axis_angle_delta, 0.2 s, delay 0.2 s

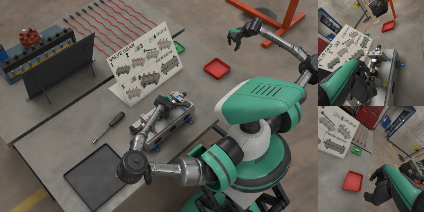R 472 -400 252, -1 0 -100, 97 -26 -1, 22, tips 15 21 124, 16 72 125, 6 44 74, -10 40 66, -21 39 60. L 429 91 155, -1 1 -100, -74 68 1, 7, tips 18 -31 106, 18 -64 108, 6 -44 74, -10 -40 65, -21 -40 59. Base. Camera -257 697 1404, 47 -38 -80, -65 -76 -2

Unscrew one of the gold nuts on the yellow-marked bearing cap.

right position: 0.0 0.0 0.0; thumb: 0.0 0.0 0.0; index: 0.0 0.0 0.0; middle: 0.0 0.0 0.0; ring: 0.0 0.0 0.0; little: 0.0 0.0 0.0
left position: 0.1 -0.2 -0.1; rotation: -0.02 0.01 -1.00 43.5; gripper: 0.8; thumb: 0.0 0.0 0.0; index: 0.0 0.0 0.0; middle: 0.0 0.0 0.0; ring: 0.0 0.0 0.0; little: 0.1 0.0 0.0
base: 0.0 0.0 0.0
